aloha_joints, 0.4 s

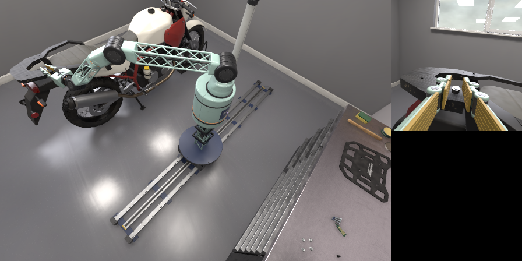R joints 140 82 55 41 -48 153, -1077 -700 1026, -98 -17 -9, -17 98 -1, 30. Torso joints 291. Base. Camera 447 -881 2066, -28 45 -85, 75 65 10
[2.451, 1.428, 0.951, 0.716, -0.842, 2.678, 0.17, 0.291, 0.000, 0.000, 0.000]

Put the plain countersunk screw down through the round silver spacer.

[2.449, 1.403, 0.987, 0.713, -0.851, 2.686, 0.34, 0.291, 0.000, 0.000, 0.000]
